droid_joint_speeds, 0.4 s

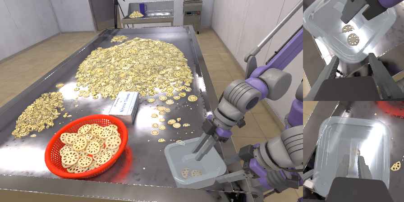R joints -32 10 118 -12 57 15, 442 91 118, 44 15 -89, 33 -94 0, 17. L joints 3 -12 128 20 53 -37, 362 132 97, 51 -24 -82, -43 -90 0, 60. Torso joints 281. Camera 522 472 605, 13 -81 -58, -99 -11 -6

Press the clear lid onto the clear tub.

[0.00, 0.01, -0.01, 0.00, 0.01, 0.00, 1.00, 0.01, 0.00, 0.01, 0.01, -0.01, -0.02, 0.15, 0.000]
